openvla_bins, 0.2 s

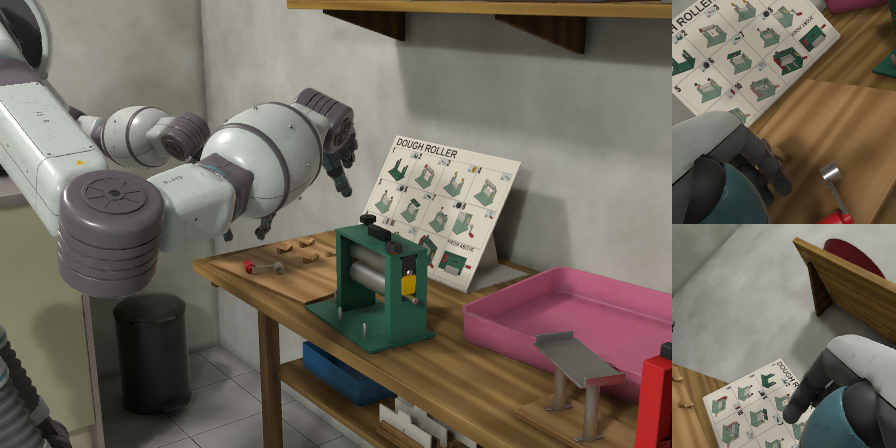R 18 -94 1515, 27 67 69, 4 -73 69, 33, tips 21 21 153, 21 95 154, 9 54 93. L -208 18 1856, 1 96 28, -97 8 -25, 52, tips 21 -22 153, 30 -94 155, 5 -95 154. Camera 1433, -1 -96 -28

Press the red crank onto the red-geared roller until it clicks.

128 128 128 128 128 128 72 128 128 128 128 128 128 128 128 128 128 128 128 128 128 128 112 128 128 128 128 128 128 128 128 128
